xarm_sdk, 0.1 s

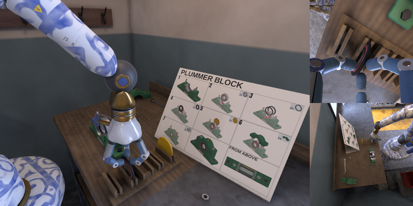R 324 -198 922, -1 0 -100, 95 -30 -1, 19, tips 0 -18 133, 15 9 133, -15 9 133. Base. Camera 51 -475 1292, 75 50 -43, 56 -83 1
arm.set_servo_cartesian([324.4, -198.0, 921.9, -179.7, 0.1, 72.5])
arm.set_gripper_position(116)
arm.move_thumb(0.0, -17.6, 132.5)
arm.move_index(15.2, 8.8, 133.0)
arm.move_middle(-15.4, 9.0, 132.7)
base.move(0.0, 0.0, 0.0)

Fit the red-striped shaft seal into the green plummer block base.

arm.set_servo_cartesian([324.6, -198.1, 922.2, -179.7, 0.1, 72.5])
arm.set_gripper_position(72)
arm.move_thumb(0.0, -12.6, 132.5)
arm.move_index(10.2, 5.8, 133.0)
arm.move_middle(-11.4, 6.0, 132.7)
